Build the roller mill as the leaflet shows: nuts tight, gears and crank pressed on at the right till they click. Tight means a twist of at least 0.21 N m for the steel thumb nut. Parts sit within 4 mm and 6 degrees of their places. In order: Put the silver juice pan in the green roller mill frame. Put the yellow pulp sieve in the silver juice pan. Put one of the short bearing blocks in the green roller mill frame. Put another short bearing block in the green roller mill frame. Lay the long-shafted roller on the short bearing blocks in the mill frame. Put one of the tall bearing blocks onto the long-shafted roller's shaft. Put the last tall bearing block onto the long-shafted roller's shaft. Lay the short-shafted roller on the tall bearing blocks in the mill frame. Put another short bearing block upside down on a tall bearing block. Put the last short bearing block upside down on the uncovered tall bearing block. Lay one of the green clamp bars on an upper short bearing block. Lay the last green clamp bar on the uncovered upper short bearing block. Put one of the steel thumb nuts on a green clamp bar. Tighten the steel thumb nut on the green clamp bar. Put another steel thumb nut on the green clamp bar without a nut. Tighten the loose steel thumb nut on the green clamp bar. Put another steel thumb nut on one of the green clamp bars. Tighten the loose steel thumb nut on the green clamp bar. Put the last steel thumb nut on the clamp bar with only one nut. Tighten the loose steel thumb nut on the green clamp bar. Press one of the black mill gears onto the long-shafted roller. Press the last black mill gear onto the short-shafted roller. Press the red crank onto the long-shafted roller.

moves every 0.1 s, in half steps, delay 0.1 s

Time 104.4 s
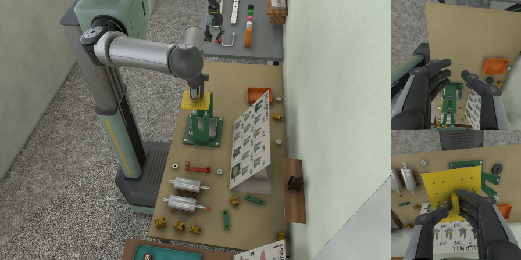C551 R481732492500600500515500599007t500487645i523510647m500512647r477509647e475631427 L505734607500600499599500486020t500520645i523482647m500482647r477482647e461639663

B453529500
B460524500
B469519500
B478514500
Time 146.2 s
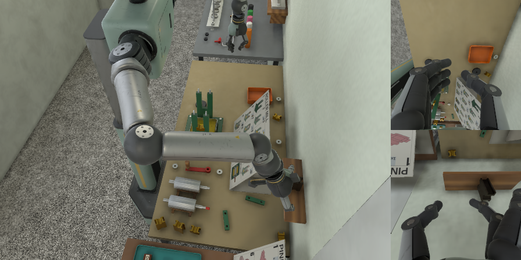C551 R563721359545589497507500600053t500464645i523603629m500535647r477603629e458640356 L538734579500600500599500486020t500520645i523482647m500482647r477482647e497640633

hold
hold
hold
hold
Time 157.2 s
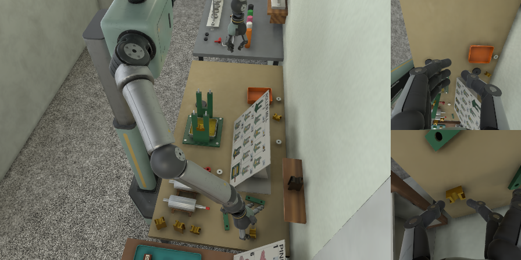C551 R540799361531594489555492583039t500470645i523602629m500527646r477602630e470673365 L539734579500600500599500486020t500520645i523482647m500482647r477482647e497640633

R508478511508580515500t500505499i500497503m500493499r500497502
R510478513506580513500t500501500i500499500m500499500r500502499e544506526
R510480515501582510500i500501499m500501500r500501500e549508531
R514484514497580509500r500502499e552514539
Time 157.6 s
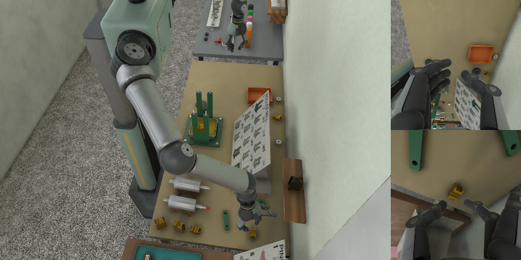C551 R541794364513597480593495536035t500472645i523600632m500525646r477602629e478674369 L539734578500600500599500486020t500520645i523482647m500482647r477482647e497640633

R514492512495574507500e555522546
R509502509495560505500i500504497
R504516501494540503500
R499522496496522503500i500502498
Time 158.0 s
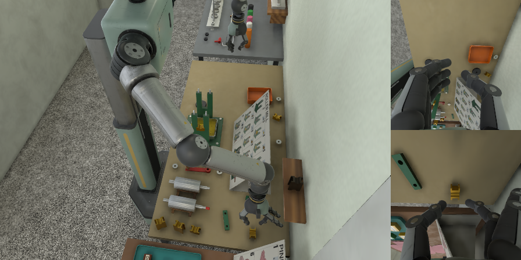C551 R543795365498597474600500492037t500472645i523602630m500526646r477602630e487679378 L539734579500600500599500486020t500520645i523482647m500482647r477482647e497640633

R497520496
R497518496
R499516494
R500512498
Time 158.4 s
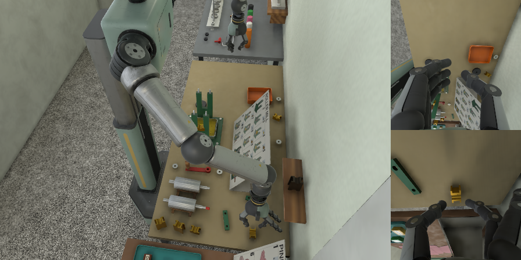C551 R543799364497597474599501489037t500472645i523603629m500526646r477602630e489682381 L539734579500600500599500486020t500520645i523482647m500482647r477482647e497640633

hold
hold
hold
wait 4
R497516496
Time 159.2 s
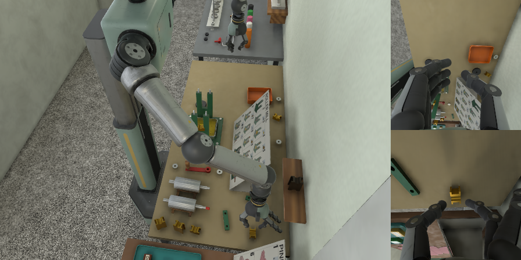C551 R543799364497597474599500489037t500472645i523603629m500526646r477602630e489683382 L539734579500600500599500486020t500520645i523482647m500482647r477482647e497640633

R497530494
R497534494
R499532492
R497532492
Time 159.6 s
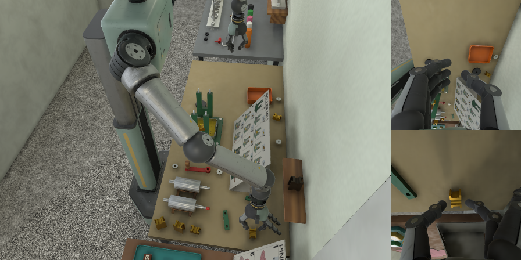C551 R543805363496597474599501489037t500472645i523603629m500526646r477602630e491687386 L539734579500600500599500486020t500520645i523482647m500482647r477482647e497640633

R499530492
R499518496
R498506498
hold
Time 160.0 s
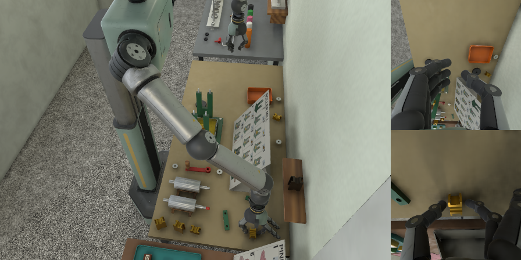C551 R543810362497597474599501489037t500472645i523603629m500526646r477602630e492690390 L539734579500600500599500486020t500520645i523482647m500482647r477482647e497640633

hold
Rt500501500m500499500
Rt500505500m500496500
Rt500508500m500492500
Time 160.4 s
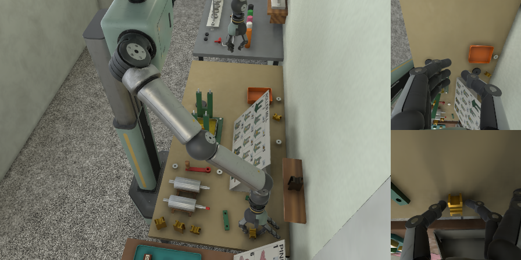C551 R543810361497597474599500489035t500473645i523603629m500525646r477602630e492690390 L539734579500600500599500486020t500520645i523482647m500482647r477482647e497640633

hold
Rt500504499i500498501m500494499r500500499
Rt500500501i500499500m500500501r500501499
Rt500503499m500496499
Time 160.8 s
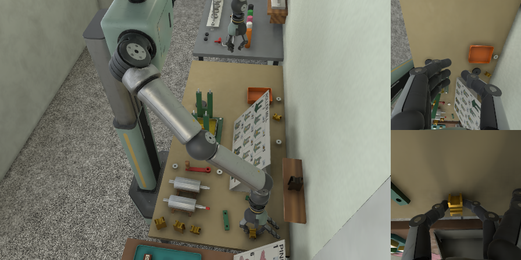C551 R543810361497597474599500489024t500478645i523601630m500520646r477600632e492690390 L539734579500600500599500486020t500520645i523482647m500482647r477482647e497640633

Rt500509497i500499502m500486495r500500499
Rt500516494i500497503m500477490r500497503
Rt500517494i500494505m500476490r500494505
Rt500517494i500494505m500477490r500494505
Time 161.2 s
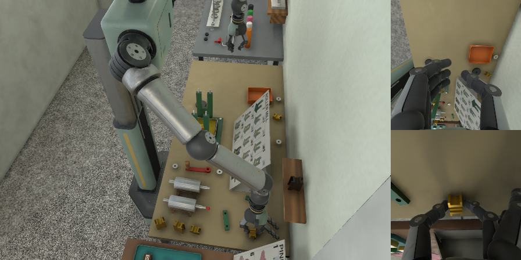C551 R543810361497597474599500489020t500480644i523599632m500517646r477597634e492690390 L539734579500600500599500486020t500520645i523482647m500482647r477482647e497640633

R498496502i500494505r500494504
R499476506i500493505m500476490r500495504
R498450512502498500500i500493505r500496503
R486424514502490500500i500493504r500495503
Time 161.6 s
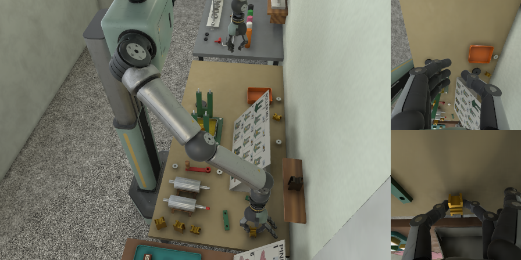C551 R543804363497597475599500489019t500481644i523591638m500518646r477590639e490686384 L539734579500600500599500486020t500520645i523482647m500482647r477482647e497640633

R472406514502482502500t500515494i500493504m500476489r500498502e454426420
R457396512504476501500i500493504e446422421
R449394512507474503500i500493504r500498501
R449392510505474503500
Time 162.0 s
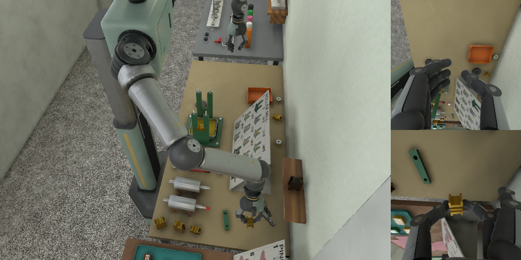C551 R535782366501597477600501507019t500481644i523583643m500518646r477587641e477670367 L539734578500600500599500486020t500520645i523482647m500482647r477482647e497640633

R453390507504472501500
R460386506504472501500i500497501r500498501
R470386504505472503500
R485384506505472503500
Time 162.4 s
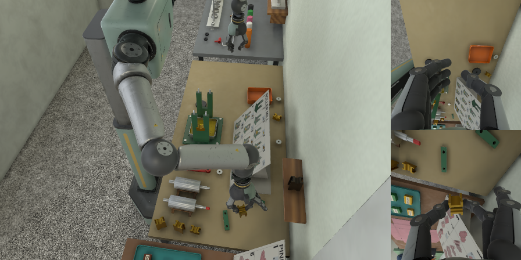C551 R527757367505598480596501528019t500481644i523578645m500518646r477584643e462658358 L539734578500600500599500486020t500520645i523482647m500482647r477482647e497640633

R496386515502472502500i500499500r500498501e472454486
R508400543502472502500e506450497
R519418572502472502500e533446505
R526446595502472502500r500498501e557446518 Le500494500
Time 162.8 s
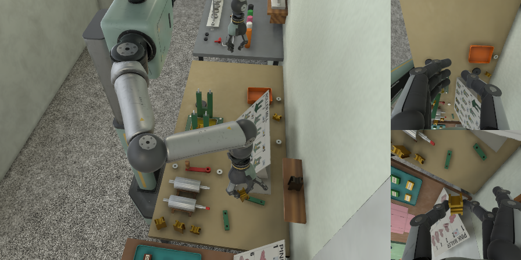C551 R529735377509598483588500548019t500481644i523577645m500518646r477583643e461647357 L539734578500600500599500486020t500520645i523482647m500482647r477482647e497640633

R530470609502474500500e575444529
R531484615500474500500e585440538
R529492615500472500500e586442546
R529498615500472500500e587464554
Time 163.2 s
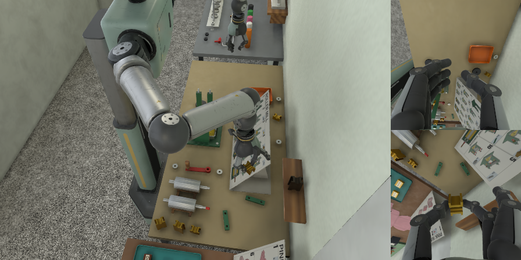C551 R536731401513598485576500565019t500481644i523577645m500518646r477581644e478635365 L539734578500600500599500486020t500520645i523482647m500482647r477482647e497639633

R530500617502472498500e581480557
R530502617502472498500
R529500615502472498500
R529500615500472498500
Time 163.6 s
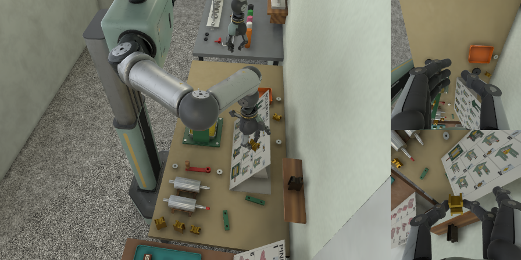C551 R543731426516598489561499579019t500481644i523577645m500518646r477581644e496632378 L539734579500600500599500486020t500520645i523482647m500482647r477482647e497639633

R529500615500472498500e571494580
R531500615499472496500e563492582
R532500617499470496500e557496584
R529500615499472496500e552502587
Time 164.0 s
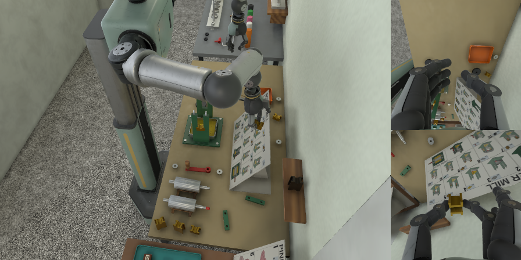C551 R550731452520598492542499591019t500481644i523577645m500518646r477581644e511631397 L539734579500600500599500486020t500520645i523482647m500482647r477482647e497639633

R529500611499474496500e546504590
R524500595499476496500e534502578
R520500578499480496500e524500565
R515500562499484496500e516498554
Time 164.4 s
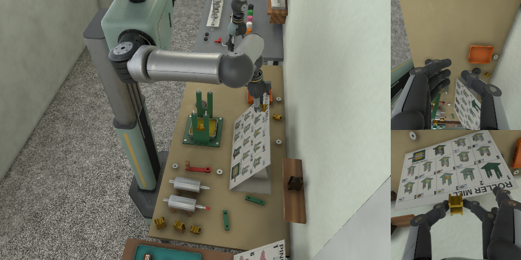C551 R556731473524597494525499597019t500481644i523577645m500518646r477581644e519632414 L539734579500600500599500486020t500520645i523482647m500482647r477482647e497639633

R512500551500488498500
R508500539500490498500
R507500531500492498500
R506502523500494498500
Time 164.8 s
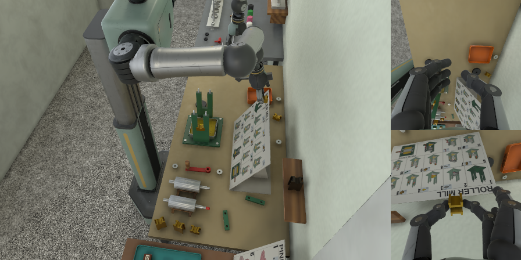C551 R559731483525597496518500598019t500481644i523577645m500518646r477581644e521632423 L539734579500600500599500486020t500520645i523482647m500482647r477482647e497640633

R503500518500494498500
R502500514
R502500512502496498500
R499502508
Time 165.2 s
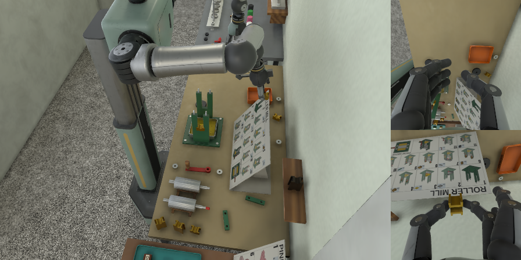C551 R560731487526596497514500599019t500481644i523577645m500518646r477581644e521633426 L539734579500600500599500486020t500520645i523482647m500482647r477482647e497640633

R496500501500500500500
R498500498
R498500498
hold
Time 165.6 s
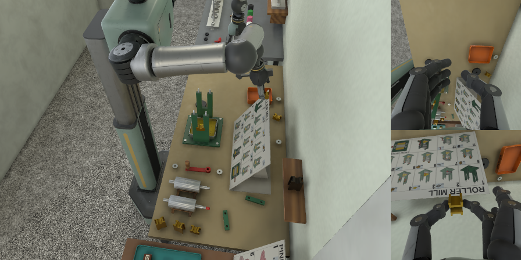C551 R560731487526596497514500599019t500481644i523577645m500518646r477581644e522633426 L539734579500600500599500486020t500520645i523482647m500482647r477482647e497640633

hold
hold
R495500497
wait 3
B497501500
B490504500
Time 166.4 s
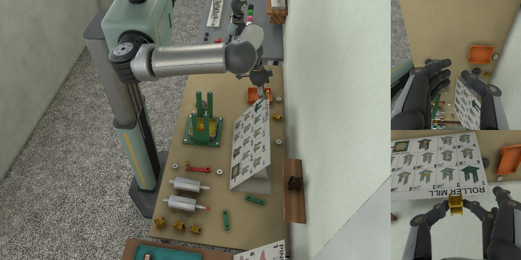C551 R560731487526596497514500599019t500481644i523577645m500518646r477581644e521633426 L539734579500600500599500486020t500520645i523482647m500482647r477482647e496640633

B479508500
B468511500
B459515500
R492498501 B451518500
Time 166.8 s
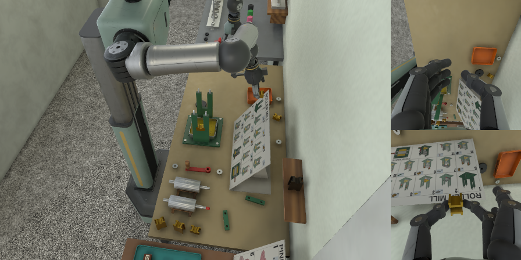C551 R550731492526597497514500599019t500481644i523577645m500518646r477581644e509633433 L529734584500600500599500486020t500520645i523482647m500482647r477482647e484640640

B445520500
B441521500
B439522499
B440522499
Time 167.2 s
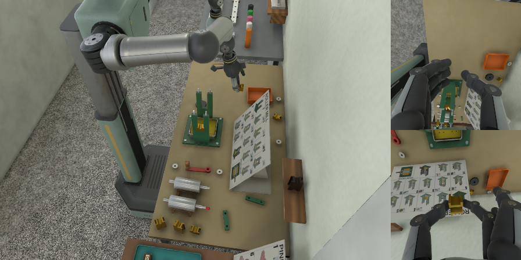C551 R527731505526596497514500599019t500481644i523577645m500518646r477581644e486633445 L506734596500600500599500486020t500520645i523482647m500482647r477482647e461640652

B440522500
B446520500
B453517500
B460514500
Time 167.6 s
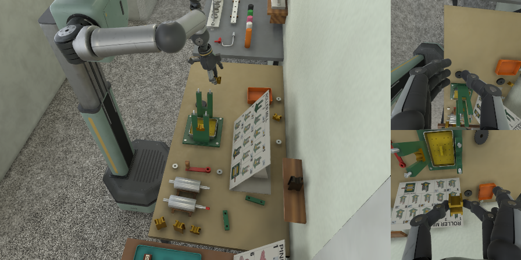C551 R503731518526596496514500599019t500481644i523577645m500518646r477581644e463633458 L482734609500600499599500486020t500520645i523482647m500482647r477482647e439640664

B469511500
B480508500
B490504500
hold
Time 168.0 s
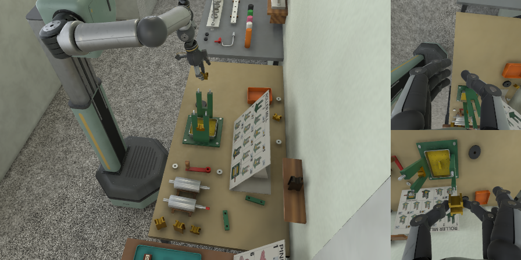C551 R492731523526596496514500599019t500481644i523577645m500518646r477581644e454633462 L471734615500600499599500486020t500520645i523482647m500482647r477482647e430640669

hold
hold
hold
hold
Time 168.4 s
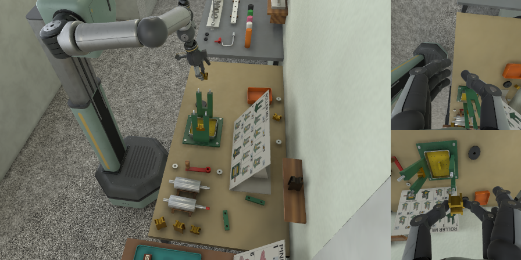C551 R493731523526597497514500599019t500481644i523577645m500518646r477581644e454633462 L472734615500600500599500486020t500520645i523482647m500482647r477482647e430640669

hold
hold
hold
hold
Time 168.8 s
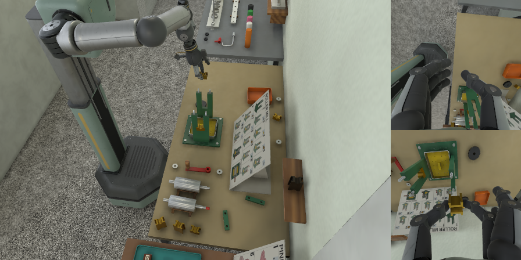C551 R493731523526596497514500599019t500481644i523577645m500518646r477581644e454633462 L472734615500600499599500486020t500520645i523482647m500482647r477482647e430640669

R498520488500502500500
R499542480
R501548482500502500500
R500544490
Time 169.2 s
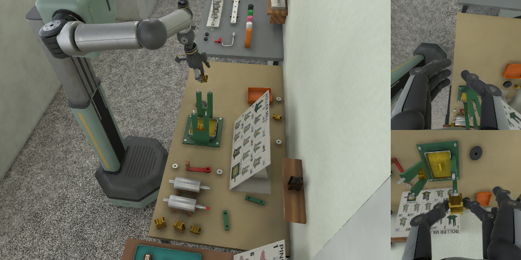C551 R493737521526597496515500599019t500481644i523577645m500518646r477581644e455637461 L472734615500600499599500486020t500520645i523482647m500482647r477482647e430640669

R499536496
R496530499
R496522499
R498518498
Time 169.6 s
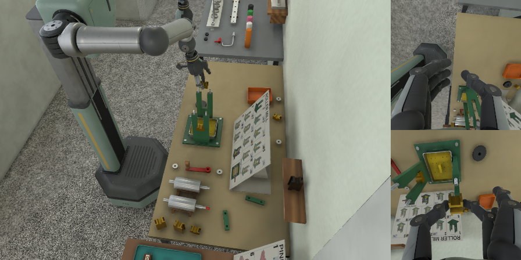C551 R493744520526597496516500599019t500481644i523577645m500518646r477581644e455642462 L472734615500600500599500486020t500520645i523482647m500482647r477482647e430640669

hold
R498502498
hold
hold
R498514502502500498500
